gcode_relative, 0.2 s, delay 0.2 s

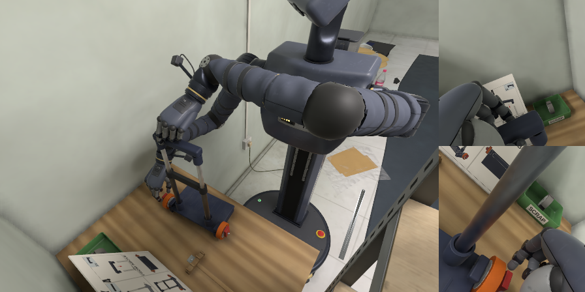R 440 -349 803, 1 1 -100, 99 11 2, 18, tips 15 24 124, 15 70 126, 6 43 73, -10 40 62, -22 40 55. L 428 -247 1132, 20 -31 -93, -98 -6 -19, 9, tips 17 -32 122, 15 -66 125, 6 -45 63, -10 -43 56, -22 -42 51. Base. Camera 715 182 1545, -56 -47 -68, -60 80 -6

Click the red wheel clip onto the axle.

T1 G91 G1 X0.0 Y0.0 Z2.1 A0.0 B0.1 C-0.2 S0.4
T1 M100 (index) 0.3 -3.0 -1.3
T2 G91 G1 X0.0 Y0.0 Z0.0 A0.0 B0.0 C0.0 S0.0
